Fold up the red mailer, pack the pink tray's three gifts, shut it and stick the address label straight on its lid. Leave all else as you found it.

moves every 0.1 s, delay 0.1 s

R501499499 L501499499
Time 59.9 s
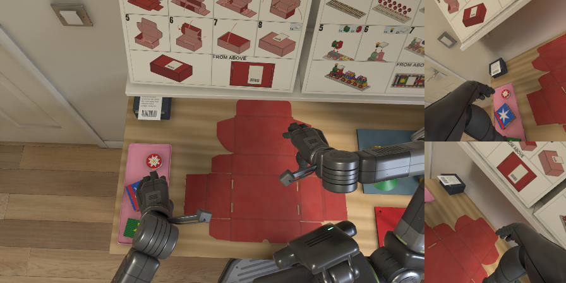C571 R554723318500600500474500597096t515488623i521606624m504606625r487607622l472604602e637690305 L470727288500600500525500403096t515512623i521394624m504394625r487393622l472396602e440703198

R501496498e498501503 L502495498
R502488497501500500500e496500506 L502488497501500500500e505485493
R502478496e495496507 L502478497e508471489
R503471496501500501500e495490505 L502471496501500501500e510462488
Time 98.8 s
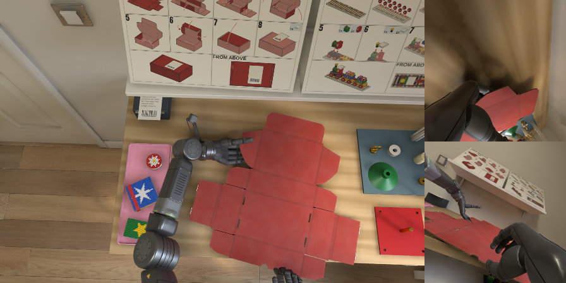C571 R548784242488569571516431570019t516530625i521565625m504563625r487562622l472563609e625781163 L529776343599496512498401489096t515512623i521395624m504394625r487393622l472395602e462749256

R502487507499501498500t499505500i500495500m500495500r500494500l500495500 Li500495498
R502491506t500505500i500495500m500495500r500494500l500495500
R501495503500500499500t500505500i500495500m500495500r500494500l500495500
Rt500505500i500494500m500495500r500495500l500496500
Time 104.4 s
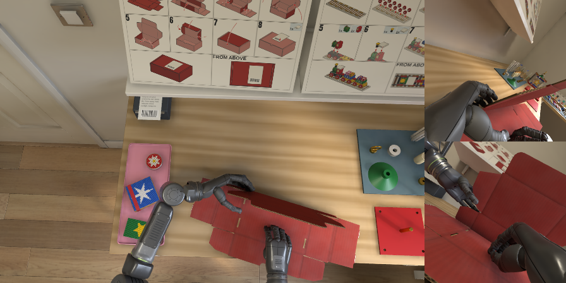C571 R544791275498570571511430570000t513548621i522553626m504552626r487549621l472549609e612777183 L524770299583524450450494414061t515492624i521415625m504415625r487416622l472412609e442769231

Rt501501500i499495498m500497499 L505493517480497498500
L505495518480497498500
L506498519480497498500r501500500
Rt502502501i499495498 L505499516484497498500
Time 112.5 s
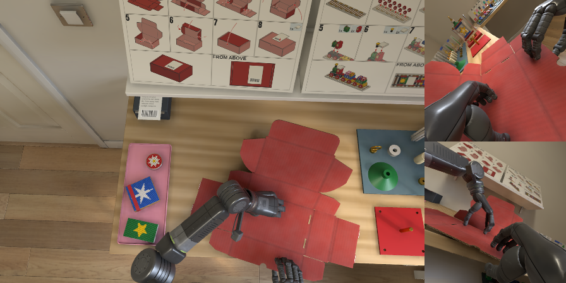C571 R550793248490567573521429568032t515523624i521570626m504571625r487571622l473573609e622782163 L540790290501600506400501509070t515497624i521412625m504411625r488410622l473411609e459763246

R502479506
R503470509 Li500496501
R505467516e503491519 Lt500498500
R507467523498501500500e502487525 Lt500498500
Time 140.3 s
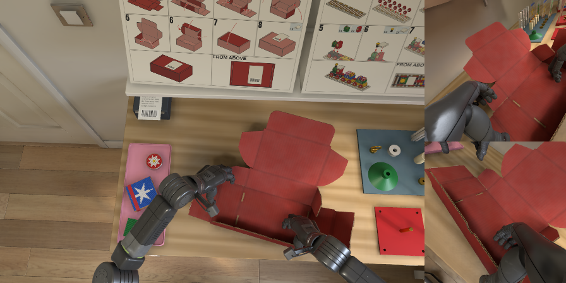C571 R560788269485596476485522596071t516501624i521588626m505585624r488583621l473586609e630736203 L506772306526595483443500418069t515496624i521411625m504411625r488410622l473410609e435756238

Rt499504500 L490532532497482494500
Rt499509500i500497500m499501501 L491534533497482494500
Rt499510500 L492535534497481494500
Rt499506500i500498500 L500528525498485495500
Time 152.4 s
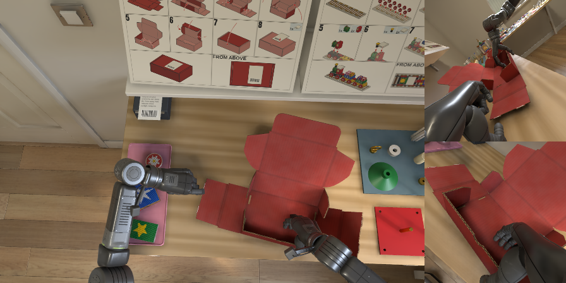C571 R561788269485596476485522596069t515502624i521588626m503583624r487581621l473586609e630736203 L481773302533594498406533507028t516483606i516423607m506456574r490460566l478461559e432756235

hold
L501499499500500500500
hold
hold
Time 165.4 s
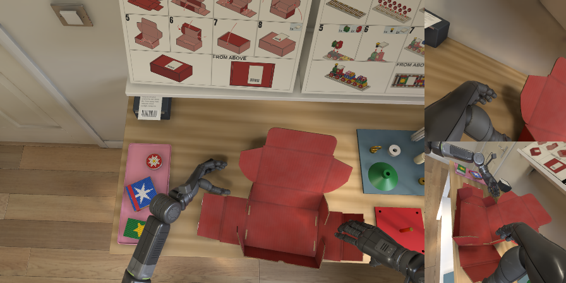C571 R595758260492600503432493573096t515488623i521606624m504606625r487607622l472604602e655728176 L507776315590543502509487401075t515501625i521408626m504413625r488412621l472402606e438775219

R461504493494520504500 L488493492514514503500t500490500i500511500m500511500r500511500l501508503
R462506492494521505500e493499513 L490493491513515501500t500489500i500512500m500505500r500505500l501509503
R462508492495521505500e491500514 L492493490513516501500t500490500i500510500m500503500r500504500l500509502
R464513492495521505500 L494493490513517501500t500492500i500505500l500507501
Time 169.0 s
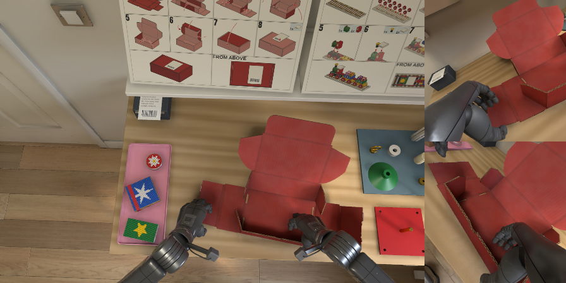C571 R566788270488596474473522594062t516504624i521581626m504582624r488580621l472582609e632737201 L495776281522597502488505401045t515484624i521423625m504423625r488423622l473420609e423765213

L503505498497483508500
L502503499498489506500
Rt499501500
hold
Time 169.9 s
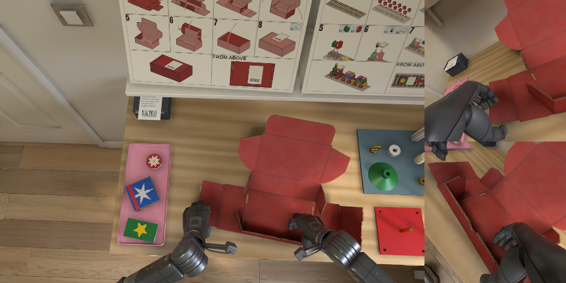C571 R566788270488596474473522594064t516504624i521582626m504582624r488580621l472582609e631737201 L495779281514599503507502400045t515484624i521423625m504423625r488423622l473420609e428766219

R501508500t499504500i500504500r500507501l501503501 L516522503497483499500
Rm500505502r500508501 L520521507495484499500
R501508500t499505500m499506502r500510501l500502500 L524517512494486498500
Ri500503499m499507502r500511501 L526511518492490498500
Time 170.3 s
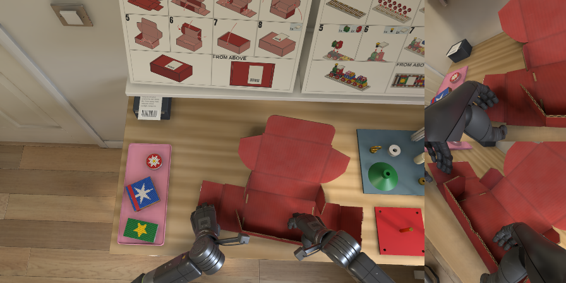C571 R566788270488596474473522594063t516505624i521584626m504582624r488580621l473587610e631738201 L502787282515599501528497404045t515484624i521423625m504423625r488423622l473420609e438774222

Ri500504500m499508503r500513501 L525504524490495497500
Rt499504501i500503500m499509503r500514501 L526499520489502496500t500495500i500505500m500505500r500505500l500504500
Ri499500500m499510503r499515501 L530499508489508496500
Rt499504501i500499500m499511503r499515501 L532500496491512498500t500490500i500510500m500509500r500509500l500509500
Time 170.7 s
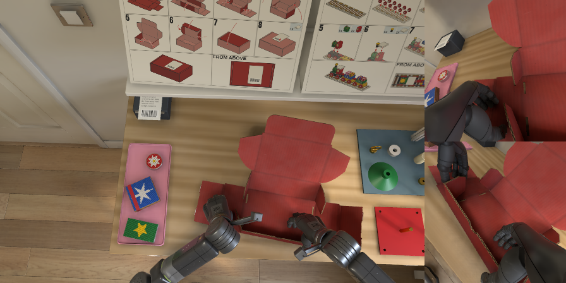C571 R565788270488596475473521594063t516507625i521588625m504583624r488583621l473589609e631737201 L513788289520597487530481406038t515480624i521427625m504427625r488427621l473423609e455776232

Rm499511503r499515500 L531500492495515499500t500496500i500505500m500505500r500505500l500504500
Rt499503500m499512503r499515500 L528500492498517500500t500496500i500505500m500505500r500505500l500504500
Rr499514500 L524499493500518500500i500501500m499500500l500504500
Rm500512502r499513500 L522499493500518500500t502490498i500506499m500503500
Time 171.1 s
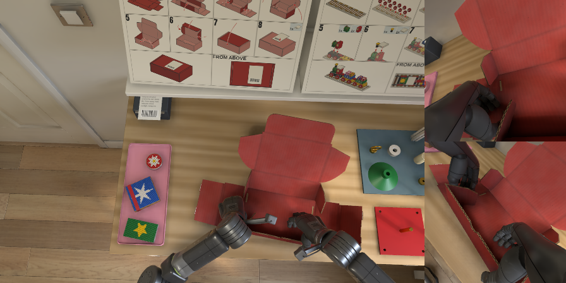C571 R565788270488596475473521594062t515508625i521587625m504583625r488587621l473589609e631737201 L524788285516596478509477403025t514473624i521433625m504433625r488433621l472429609e461776235

Rm500513502 L521499493500518499500t503479494i500512497m500506498
Rm500514502 L521499493500518497500t503477492i500514496m501508498e500497503
Rt499501499r498513500 L518500494500517495500t500508502i500496501m500499500
Rm499515501 L509497497500514497500t499520506
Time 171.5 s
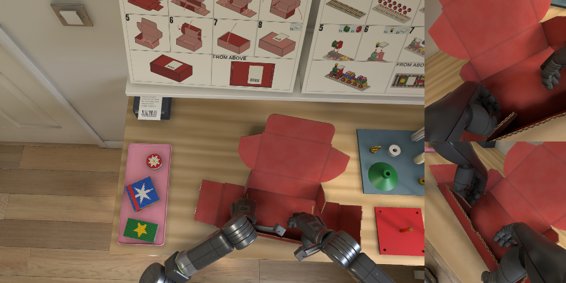C571 R566788270488596475473521594061t515509625i521587625m504584625r488587622l473589609e631737201 L532788282514596475485477404000t516455619i521443623m504439624r488434621l472432609e461775236

L496492503501511502500t499523506
Rt498500500m500516501 L489479505505509504500t499516503
Rm500516501 L490463502511509502500m500500501
Rr498511500 L494456497514511498500t500512500i500495500m500495501r500495500l500495500
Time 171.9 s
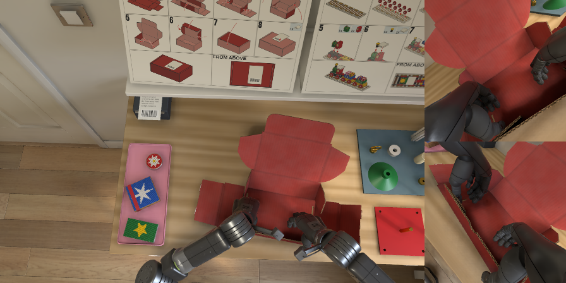C571 R565788270488596475473521594063t515508624i521587625m504584625r488588622l473589609e631737201 L530783283509597477474480406027t515476625i521435625m504434625r488434621l472432609e460772238

Rt499500500m500516501 L494459495514513496500t501516499i500490500m500490500r500490500l500489500
L490471497511516496500t501522498i500485500m500485500r500485500l501488500
Rm500516501 L483482501508518497500t501518498i500483500m500483500r500483500l500483499
Rr498509500 L477490504505520499500t500510499i500482500m500482500r500483500l500483498
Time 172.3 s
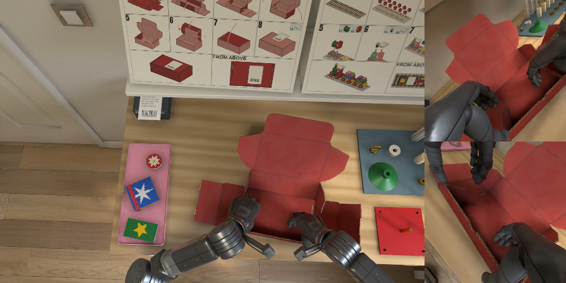C571 R565788270488596475473521594064t514507624i521587625m504585625r488589622l473589609e631737201 L525768282510599494453499412063t516498624i521419625m504419625r488419622l473418610e451767239

L472494505504521500500t499508500i500482500m500482500r500482500l499483496
Rt500501501m500517501r498508500 L470495506503521500500t500509500i500483499m500482499r500486500l500486494
L469496507503521499500t500514497i500483497m500483498r500483498
L472496507503520496500t500515494i500484494m500483495r500483495l501489493
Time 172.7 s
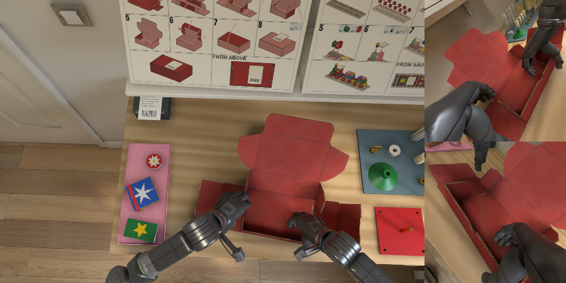C571 R565788270488596475473521594064t514507624i521587625m504585625r488589622l473589609e631737201 L515766283509599496433503426093t515507624i521399625m504399625r488400622l472401605e441764236

Rm501517500r497507500 L475496507502518492500r500487495l500490494
L479496508501516488500
Rt501502500i500498500m500504501r499498500l500497500 L482497509499513485500
Rt501506500i500496500m500497500r500493500l500494500 L486498510498511483500l499496497e501512488
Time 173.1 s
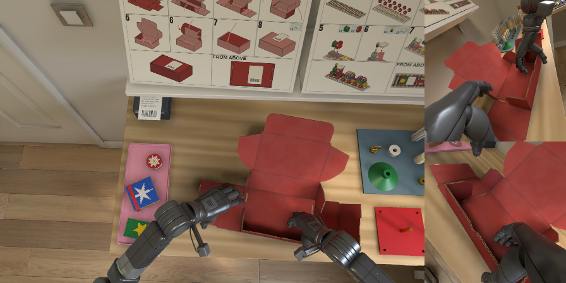C571 R565788270488596475473521594065t514507625i521587625m504588625r487589621l473589609e631737201 L506764286520598495418514444096t515520618i521386620m504385621r488385617l473391599e431761230

Rt501512499i500493500m500495500r500493500 L488499510497510482500e507515492
L490499509496510481500
Rt500506500i500499500m500498501r500495501 L491499509495509481500
Rt499500500i500502500m500499501 L492499509495508482500
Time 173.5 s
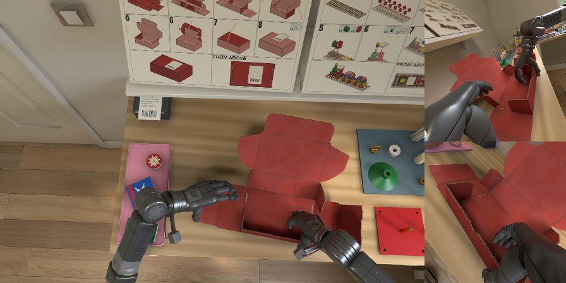C571 R565788271488596475473521594054t516513624i521580625m504584624r487585621l473583609e631738202 L502764289542590487417532454096t515520618i521386620m504385621r488385617l472390598e433766226

Rt499498501i500504500m500500501 L492499510494507482500
Rt499498500 L493499511493507482500
Rt499498500i500503500 L494499513492507482500
L498501515489506484500
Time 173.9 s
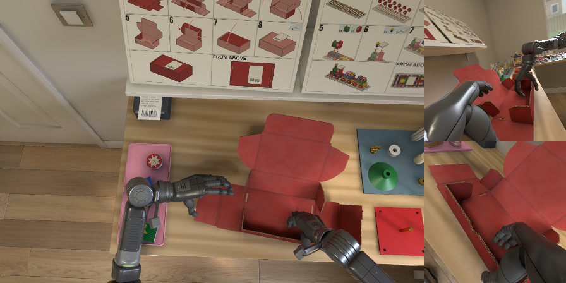C571 R565788271488596475473521594061t516508624i521584625m504583624r488583621l473583609e631738202 L499763293563573473424551459096t515520618i521386620m504385621r488385617l472389598e440770229

Rm500501501 L501502517485504488500
Rt499500500 L503503518482500491500
Ri500501500 L504505518481496494500
L504507517481493496500
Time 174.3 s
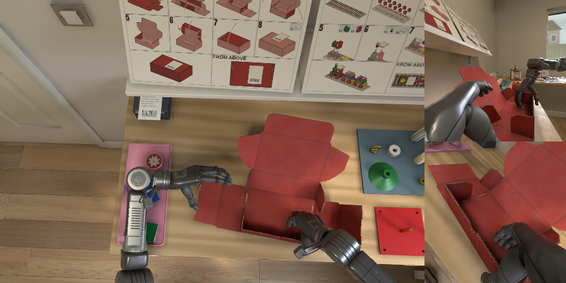C571 R565788271488596475473521594063t515506624i521585625m505583624r488582621l473583609e631737202 L500764300572555458431551449096t515520618i521386620m504385621r488385617l472389598e446769235

L504507515482491497500
Rt500501500m499502501 L503507514482489498500
L504507512483487499500
L504508511483486500500
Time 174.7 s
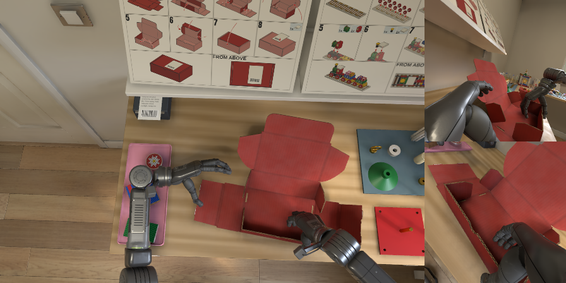C571 R565788271488596475473521594064t516505624i521586625m504583624r488582621l473583609e631737202 L501766305578544456439540432096t515520618i521386620m504385621r488385617l472389598e448769236

L504507510484486501500
L504507510484486501500
L504507509484486502500
Rt499501500 L505507508484486502500
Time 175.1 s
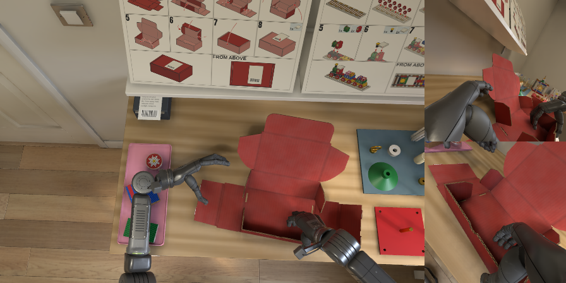C571 R565788271488596475473521594064t516505624i521586625m504583624r488582621l473583609e631737202 L503768309586535463453523414096t515520618i521386620m504385621r488385617l472389598e447772232

L505507508485486503500
L505506508485485503500
L505506507485485504500
L505506507486485504500
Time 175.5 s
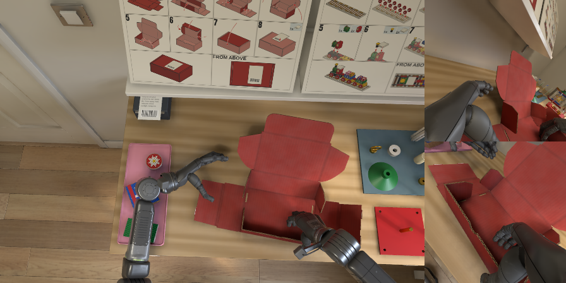C571 R565788271488596475473521594064t516505624i521586625m504583624r488582621l473583609e631737202 L505771313591532473471502404096t515520618i521386620m504385621r488385617l472389598e444773228

L505507507486486504500
L505506507485485504500
L506506507485485505500
L506506507485485505500
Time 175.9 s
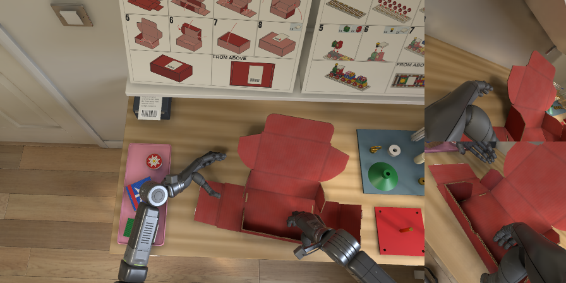C571 R565788271488596475473521594064t516505624i521586625m504583624r488582621l473583609e631737202 L506774316593533485490482402096t515520618i521386620m504385621r488385617l472389598e440773226

L507506507485486505500
L506504506488488504500
L504502503494493503500
hold
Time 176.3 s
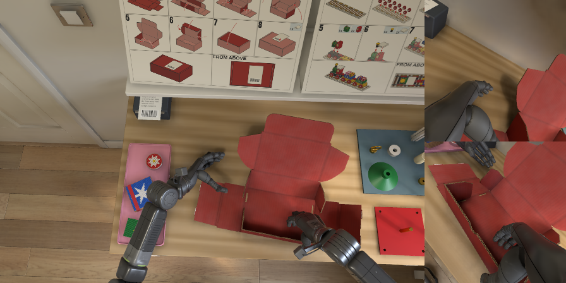C571 R565788271488596475473521594064t516505624i521586625m504583624r488582621l473583609e631737202 L508777320593536495508465407096t515520618i521386620m504385621r488385617l472389598e438770227

hold
L500499500
L503499499499501499500
L517499495497503497500
L534500490495506494500
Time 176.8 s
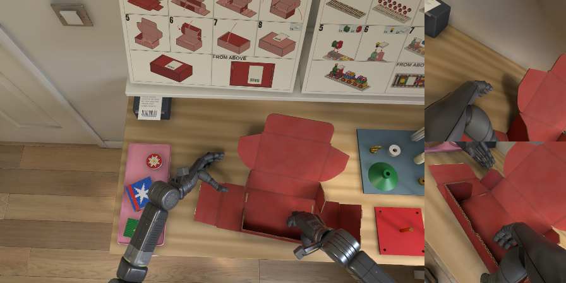C571 R565788271488596475473521594064t516505624i521586625m504583624r488582621l473583609e631737202 L509777319593536494508464407096t515520618i521386620m504385621r488385617l472389598e439770228

L544499487495507493500
L544499486496506494500
L540498486498506496500
L535497484500506497500
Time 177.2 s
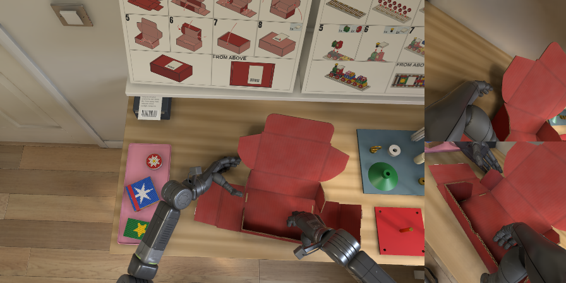C571 R565788271488596475472521594064t516505624i521586625m504583624r488582621l473583609e631737202 L523777315595529485499459409096t515520618i521386620m504385621r488385617l472389598e445773230

L520495477504505497500
L504493470509504497500
L494497467513504497500
L493501470514504497500
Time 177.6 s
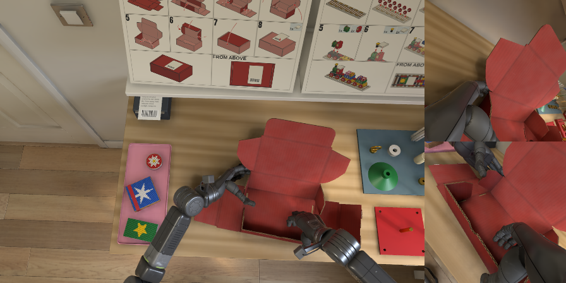C571 R565788271488596475472521594064t516505624i521586625m504583624r488582621l473583609e631737202 L531775307595526480491463408096t515520618i521385619m504385621r488385617l472389598e447776226

L494506478514503497500
L496508485513503497500
L498508492511503498500i500502500
L499506497510503498500
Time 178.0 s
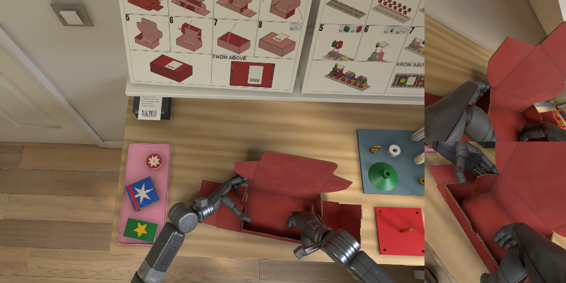C571 R565788271488596475473521594065t516505624i521586625m504583624r488582621l473583609e631738202 L528777297595526481485483403096t515520618i521385619m504385620r488385616l472389598e443780215

L500506499509503498500
L500506500509503498500i500502501
L499507500510503499500t495500500
L499508500510503499500
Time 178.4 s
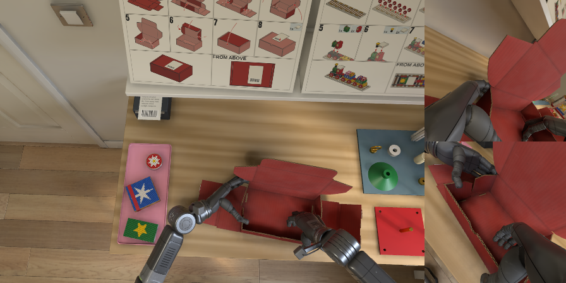C571 R565788271488596475472521594065t516505624i521586625m504583624r488582621l473583609e631737202 L528779297595525480481495402096t524521618i521386619m504385620r488385616l472389598e445782213

L500507499507502499500t488500500
hold
L501506499t481499500
Lt479499500
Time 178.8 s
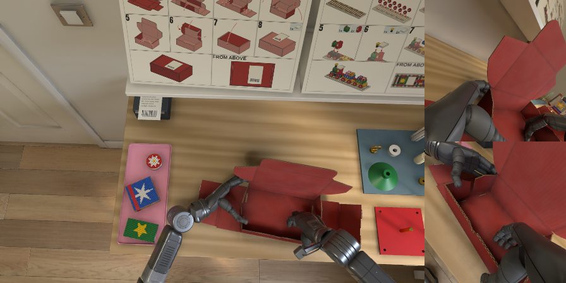C571 R565788271488596475473521594064t516505624i521586625m504583624r488583621l473583609e631738202 L527779297595525480479501402096t530521618i521386619m504385620r488385616l472389598e446783213

Lt477499500i500501501
Lt476499500i500501501
Lt474499500
Lt472499499
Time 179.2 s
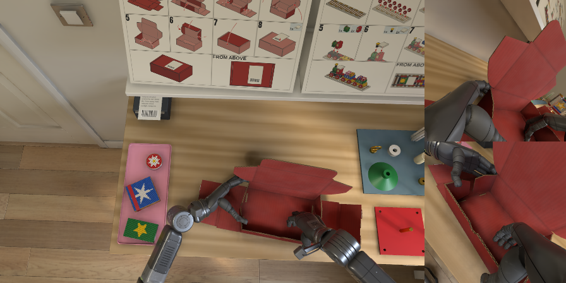C571 R565788271488596475473521594064t515505624i521586625m504583624r488583621l473583609e631738202 L527779298595525480479500402096t529521617i521385619m504385620r488385616l472389598e446783213

Lt471498499
Lt469497498
Lt467497498
Lt466496497
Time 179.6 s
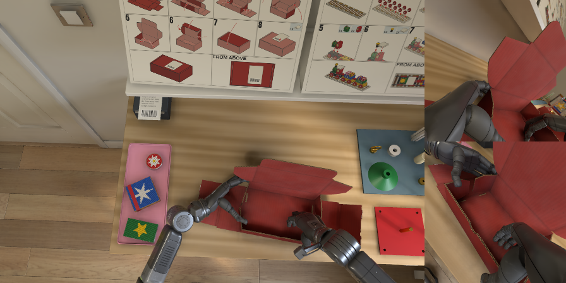C571 R565788271488596475473521594064t515505624i521586625m504583624r488583621l473583609e631738202 L527779298595525480479500402096t527522618i521386619m504385620r488385616l472389598e446783213

Lt466496497
R502508496t500499500i500502500m500504501r500502501l500503500 L503509498t466496496
R502506496t500496500i500505500m500507501r500507501l500509499 L505509498t467496496
R502504496t500495500i500507500m500509501r500509500l500510498 L506510498
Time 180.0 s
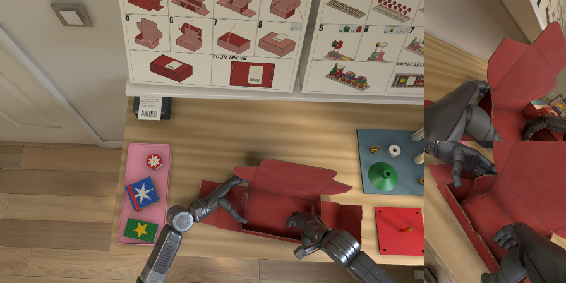C571 R565788271488596475473521594065t515505624i521587625m504584624r488583621l473585609e631737202 L527778298595525480479499402096t523522618i521386619m504385620r488385616l472389598e446782214

R502501497m499510501r500510500l500506499 L506511497t468495496
R502498498m499509501r500510500l500503499 Lt469495496i501502501
R501490500m499509501r500510500 L504511497505501500500t470495496
R501471501m499509501r499508500 Li502502501
